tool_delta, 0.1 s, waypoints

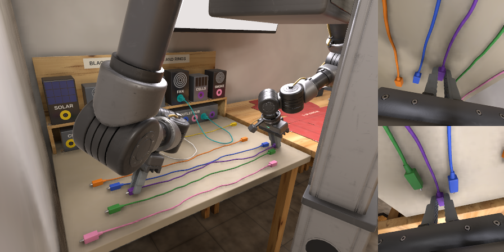R 363 420 853, 35 91 22, -52 -1 85, 14. L -148 420 554, -33 91 -24, 59 0 -81, 14. Base. Camera 437, 1 38 93, 100 -2 0

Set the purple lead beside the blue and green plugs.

R500500500500500500511 L500500500500500500511
